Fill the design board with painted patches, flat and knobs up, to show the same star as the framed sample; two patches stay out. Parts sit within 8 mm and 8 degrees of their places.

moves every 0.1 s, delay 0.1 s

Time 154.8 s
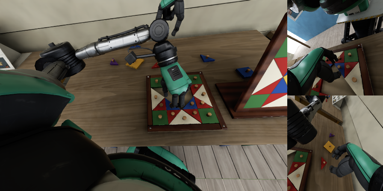C558 R521549351500600500408500540028t515525624i524568625m506569625r490540566l478539560e569519267 L516582294501600499449501586031t515477624i524431625m507430625r490458562l478460556e424546317 E530548

R496508503500503500500 L460498529500470501500r500500502
R493517506500506500500e499502502 L456499532500467501500t500499500l501500502
R491530509500508500500e499507501 L454499534500465501500
R491539511500510500500e498513502 L455498534500465500500r500501501
R490549512500511500500e497521503 L458496532500468500500l500501501
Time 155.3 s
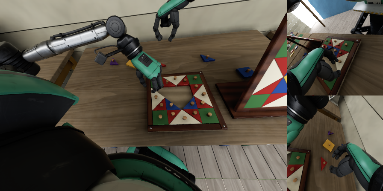C558 R518560354500600500413500549028t515525624i524568625m506569625r490540566l478539560e569522267 L495581310500600500411500545028t515475624i524432625m507432625r490458565l479460559e396533298 E530548

R489555512500511500500e494524503 L462494528500471500500
R490554511501510500500 L470494522500477500500r500501501
R492548510501508500500 L478495517501483500500
R493538507501506500500 L489498509500491501500
R495528506501505500500 L496499503
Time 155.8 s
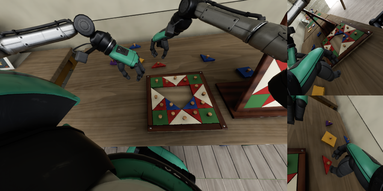C558 R513584359500600499421500562028t515525624i524568625m506569625r490540566l478539560e564533269 L481578320500600500401500511028t515475624i524432625m507432625r490460566l478461559e386523283 E530548

R498514504
R500506501
hold
R500499499500500500500
R500499500
